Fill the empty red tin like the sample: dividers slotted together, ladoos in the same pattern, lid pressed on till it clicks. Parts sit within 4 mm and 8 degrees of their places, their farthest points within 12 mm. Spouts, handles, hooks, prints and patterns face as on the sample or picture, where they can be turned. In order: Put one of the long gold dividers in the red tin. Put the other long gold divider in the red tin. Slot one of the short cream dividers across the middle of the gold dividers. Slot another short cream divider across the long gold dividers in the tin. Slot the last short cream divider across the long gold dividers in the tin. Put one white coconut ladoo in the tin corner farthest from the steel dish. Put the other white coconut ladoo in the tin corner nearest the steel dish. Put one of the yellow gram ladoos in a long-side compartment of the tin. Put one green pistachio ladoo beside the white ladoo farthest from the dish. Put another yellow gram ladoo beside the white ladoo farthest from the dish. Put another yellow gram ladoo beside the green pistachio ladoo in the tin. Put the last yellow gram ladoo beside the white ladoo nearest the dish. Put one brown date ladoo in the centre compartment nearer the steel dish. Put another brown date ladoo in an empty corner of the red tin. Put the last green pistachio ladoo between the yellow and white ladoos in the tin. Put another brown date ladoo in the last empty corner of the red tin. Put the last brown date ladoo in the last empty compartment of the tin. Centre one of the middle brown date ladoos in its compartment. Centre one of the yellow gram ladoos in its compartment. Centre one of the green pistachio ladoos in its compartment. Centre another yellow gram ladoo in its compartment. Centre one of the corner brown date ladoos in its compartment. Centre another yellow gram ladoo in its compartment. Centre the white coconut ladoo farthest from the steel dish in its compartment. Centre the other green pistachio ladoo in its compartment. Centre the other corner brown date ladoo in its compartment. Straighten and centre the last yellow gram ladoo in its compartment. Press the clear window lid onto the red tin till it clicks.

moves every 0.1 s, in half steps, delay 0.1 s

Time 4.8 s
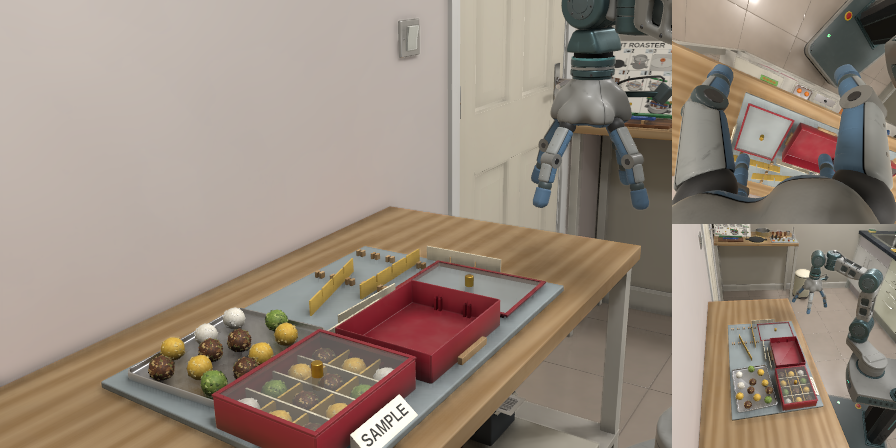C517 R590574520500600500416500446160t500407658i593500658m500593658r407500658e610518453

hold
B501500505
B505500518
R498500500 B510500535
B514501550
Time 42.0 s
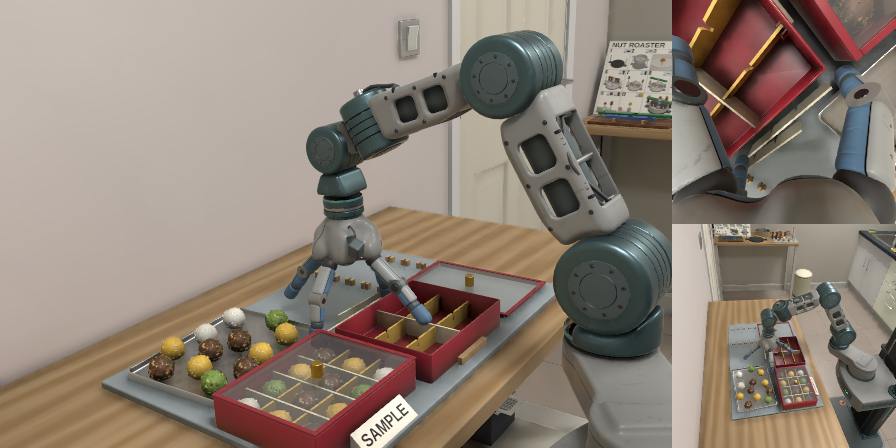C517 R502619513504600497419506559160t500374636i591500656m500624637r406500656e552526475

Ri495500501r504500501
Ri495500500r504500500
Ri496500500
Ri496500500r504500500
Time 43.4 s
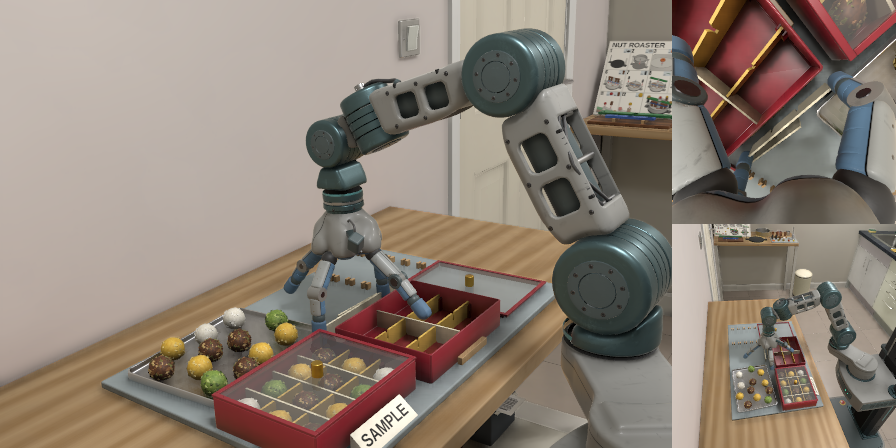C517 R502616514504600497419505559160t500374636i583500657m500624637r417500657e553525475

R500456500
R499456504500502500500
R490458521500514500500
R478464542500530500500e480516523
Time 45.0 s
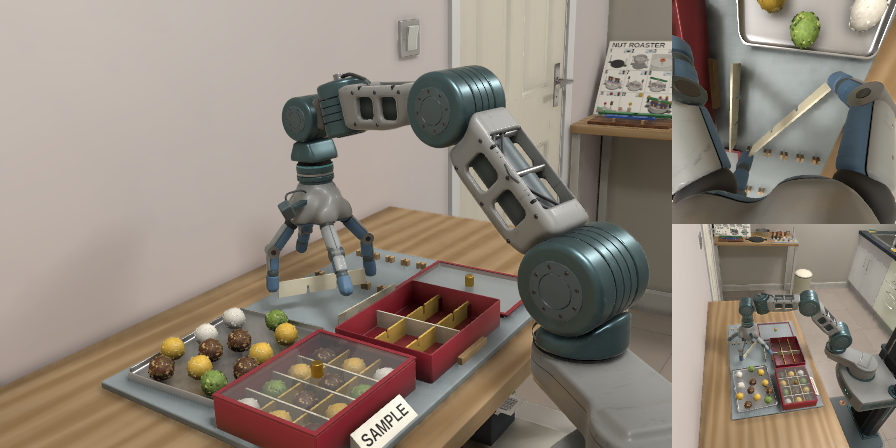C517 R490613538501600495467505594160t500374636i583500657m500624637r417500657e538538490

R500516500
R500506498
R500502500
hold
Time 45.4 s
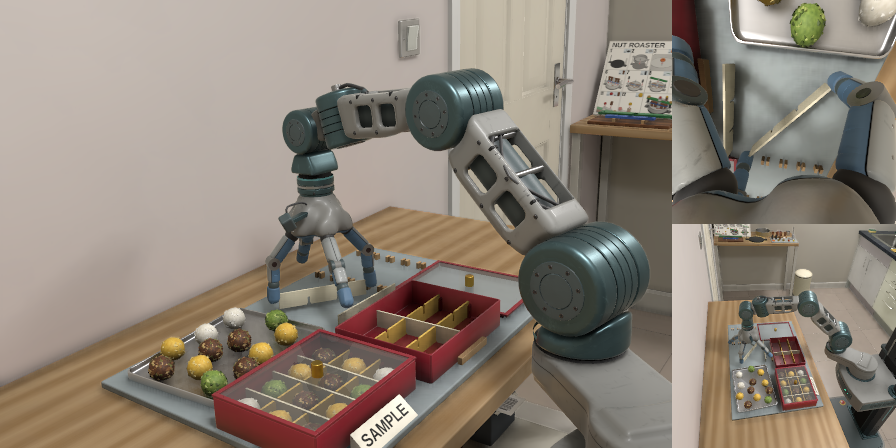C517 R490618538501600495467505594160t500374636i583500657m500624637r417500657e538538490

R500500500
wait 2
R500502500498500500500
R500504502496500499500
R500506502
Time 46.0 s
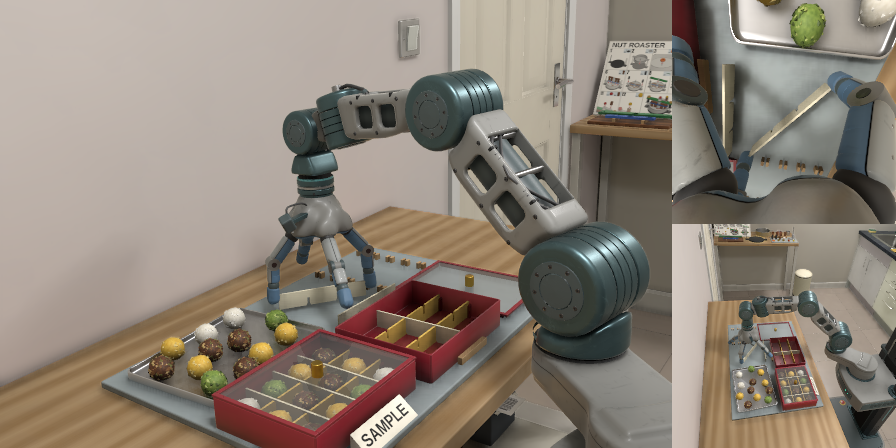C517 R490618538501600494468506594160t500374636i583500657m500624637r417500657e538539490

R498508500
R500506500
R500506500
R500504500
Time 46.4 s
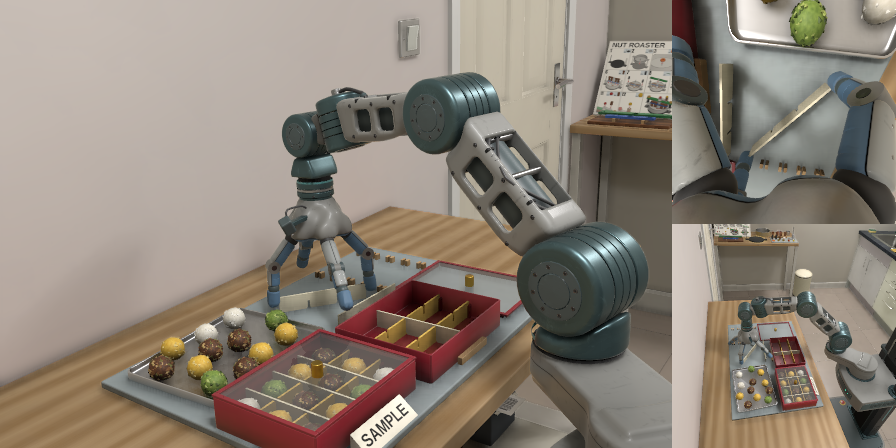C517 R490619538502600493467507594160t500374636i583500657m500624637r417500657e537540491

hold
hold
Ri496500503r504500503
Ri495500503r505500503
Ri495500503r505500503
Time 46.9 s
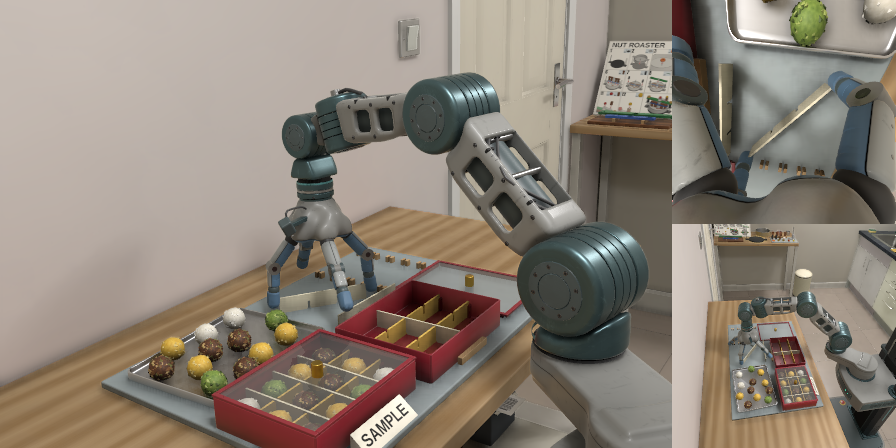C517 R490620538502600493467507594160t500374636i584500657m500624637r416500658e537540491

Ri495500503r505500503
Ri495500503
Ri496500503r504500503
hold
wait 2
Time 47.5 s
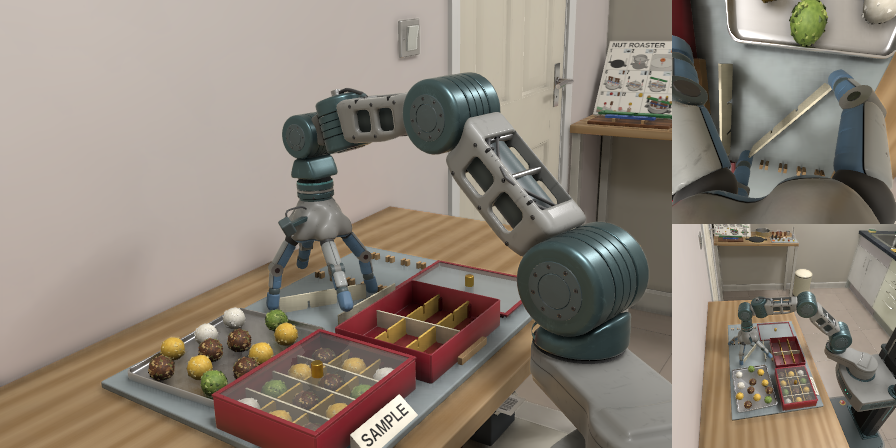C517 R490620538502600493467507594160t500374636i586500660m500624637r415500660e537540491

R500486500
R500470500
R500458500
R500454500
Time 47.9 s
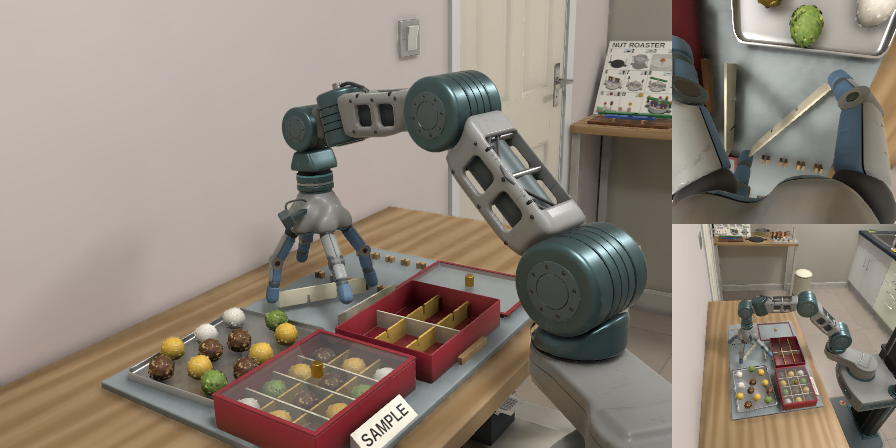C517 R490615538502600493467507594160t500374636i585500660m500624637r415500660e537539491

R500458500
R500468500
R500482500
hold
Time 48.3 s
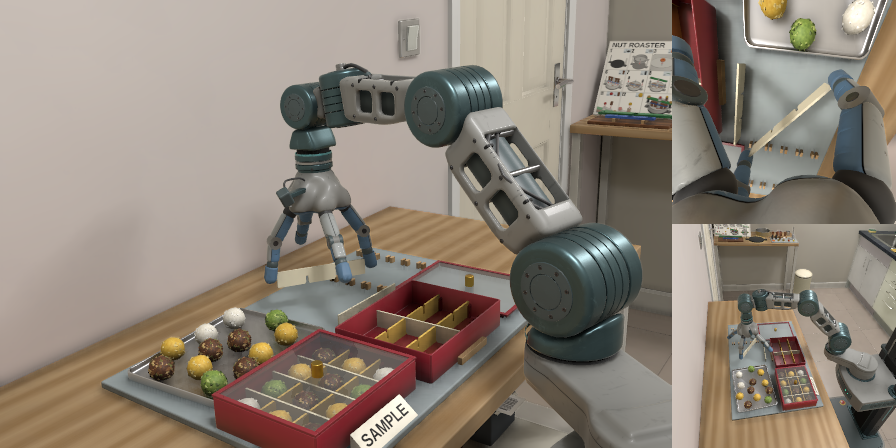C517 R490608538502600493467507594160t500374636i585500660m500624637r415500660e537537490

hold
hold
R500508500498500500500
R500516500e504508509
R500526500
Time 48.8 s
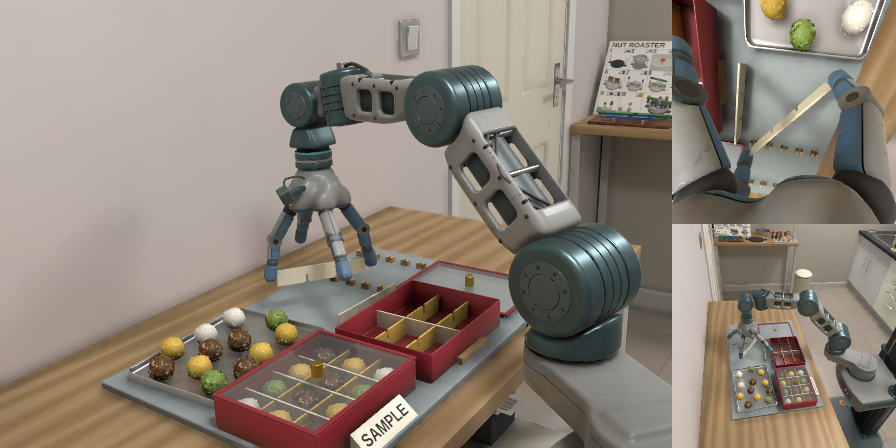C517 R490608538502600493467508594160t500374636i585500660m500624637r415500660e537537491

R502530500
R500532500
R500530500
R500524500
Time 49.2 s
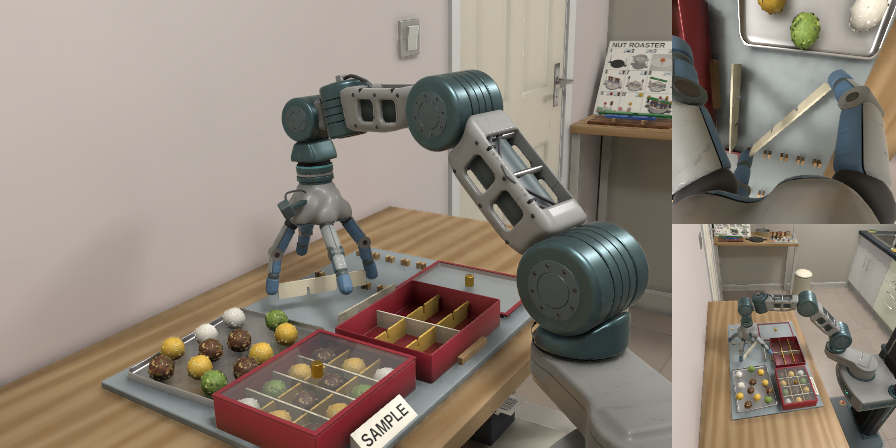C517 R490614538502600492468508594160t500374636i585500660m500624637r415500660e538539492

R500518500
R500514500
R500510500
R500508500
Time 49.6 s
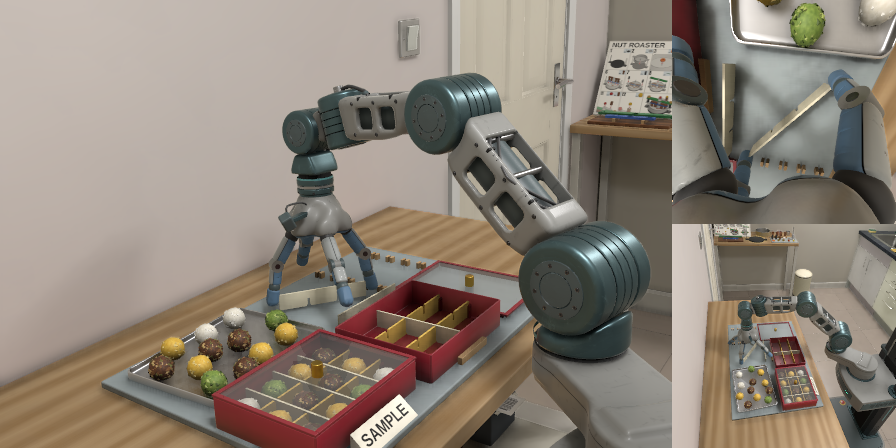C517 R490618538502600492467508594160t500374636i585500660m500624637r415500660e537540492

R500506500
hold
hold
Ri502500500r498500500
Ri511500496r489500496
